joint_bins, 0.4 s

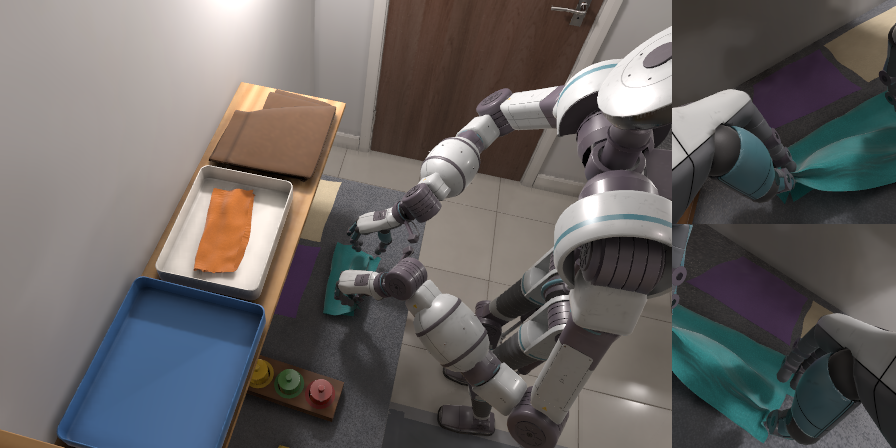R joints 33 41 -66 121 5 -77 73, 490 -62 60, 2 6 -100, 100 0 2, 38, tips 21 28 153, 30 87 154, 6 87 154. L joints 3 21 -23 124 1 -76 35, 498 121 77, 4 -8 -100, -100 -4 -4, 0, tips 19 -48 153, 29 -63 155, 5 -62 154. Torso joints 568. Base. Camera 420 898 1522, 10 -57 -82, -97 -23 4

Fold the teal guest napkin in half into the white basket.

124 117 123 120 118 116 137 81 128 128 128 128 128 128 128 128 128 125 129 132 128 135 135 129 0 128 128 128 128 128 128 128 128 128 129 128 128 128
